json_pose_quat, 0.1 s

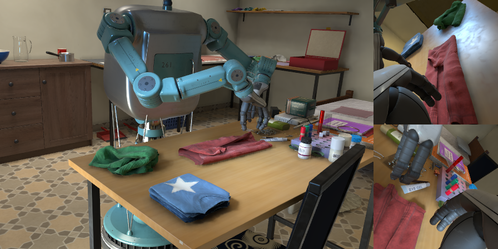R 512 65 97, 0 -1 -100, 29 96 -1, 47, tips 15 16 124, 22 78 126, 4 78 125. L 412 175 93, 1 -3 -100, -36 93 -3, 47, tips 15 -16 125, 21 -78 126, 4 -78 126. Base. Camera 1250 -905 440, -72 64 -28, 66 75 4
{"right": {"position": [0.512, 0.065, 0.097], "rotation": [0.001, -0.144, -0.990, 0.004], "gripper": 0.047, "thumb": [0.015, 0.016, 0.124], "index": [0.022, 0.078, 0.126], "middle": [0.004, 0.078, 0.125]}, "left": {"position": [0.412, 0.175, 0.093], "rotation": [0.002, -0.184, 0.983, -0.016], "gripper": 0.047, "thumb": [0.015, -0.016, 0.125], "index": [0.021, -0.078, 0.126], "middle": [0.004, -0.078, 0.126]}, "base": [0.000, 0.000, 0.000]}

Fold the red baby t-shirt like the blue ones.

{"right": {"position": [0.515, 0.090, 0.089], "rotation": [0.000, -0.101, -0.995, 0.004], "middle": [0.005, 0.078, 0.125]}, "left": {"position": [0.410, 0.173, 0.084], "rotation": [0.003, -0.115, 0.993, -0.022], "index": [0.021, -0.077, 0.126]}}
